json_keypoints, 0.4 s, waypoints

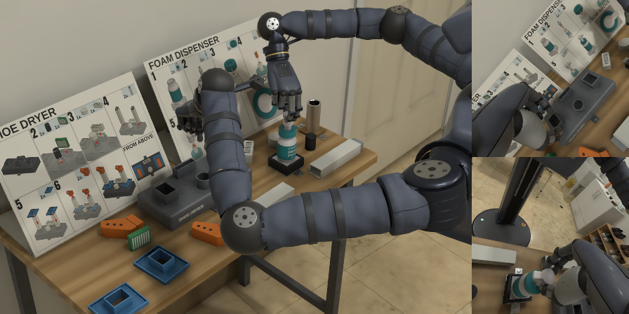R 548 -155 168, 1 1 -100, -76 65 0, 19, tips 15 30 124, 24 65 125, 4 64 125, -11 43 56, -22 42 51. L 607 145 235, 0 0 -100, -85 52 0, 13, tips 15 -27 124, 15 -66 126, 7 -43 74, -10 -40 66, -22 -39 60. Camera -151 1249 1128, 43 -70 -57, -85 -52 0
{"right": {"points": [547.1, -156.7, 287.9, 563.4, -168.1, 168.0, 533.3, -142.7, 167.9], "thumb": [15.4, 30.4, 124.0], "index": [23.6, 65.0, 125.2], "middle": [4.3, 64.4, 125.0], "ring": [-10.5, 43.3, 55.6], "little": [-21.9, 41.7, 51.0]}, "left": {"points": [607.2, 144.9, 354.6, 592.9, 153.6, 234.7, 620.8, 136.7, 234.6], "thumb": [15.1, -27.2, 124.4], "index": [15.3, -66.3, 125.5], "middle": [6.6, -43.2, 73.8], "ring": [-9.8, -39.9, 66.0], "little": [-21.5, -38.7, 59.7]}}

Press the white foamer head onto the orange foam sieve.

{"right": {"points": [548.9, -156.9, 298.8, 558.4, -164.0, 178.8, 539.8, -148.4, 178.8], "thumb": [18.4, 61.4, 111.0], "index": [21.9, 48.7, 119.9], "middle": [4.9, 47.9, 118.1], "ring": [-10.8, 43.7, 55.2], "little": [-21.4, 41.5, 51.5]}, "left": {"points": [608.2, 144.2, 354.3, 594.1, 152.8, 234.3, 621.6, 136.0, 234.2], "thumb": [15.2, -26.8, 124.3], "index": [14.9, -65.9, 125.4], "middle": [6.6, -43.3, 74.0], "ring": [-9.8, -39.9, 65.9], "little": [-21.3, -38.6, 59.7]}}
